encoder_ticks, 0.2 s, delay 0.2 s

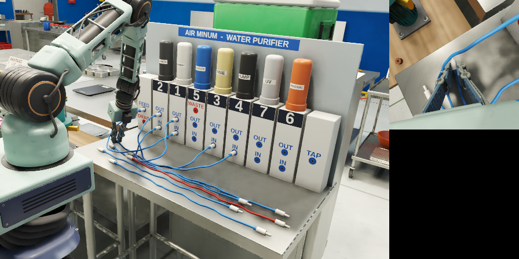R joints -2 55 29 101 -11 13 -47, 521 316 24, 13 41 -90, 96 -28 0, 14. Torso joints 439. Base. Camera -316 -682 563, 76 55 -36, 60 -80 5
2030,2676,2381,3193,1924,2201,1511,14,439,0,0,2048

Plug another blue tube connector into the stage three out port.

2024,2630,2374,3222,1944,2197,1544,0,439,0,0,2048
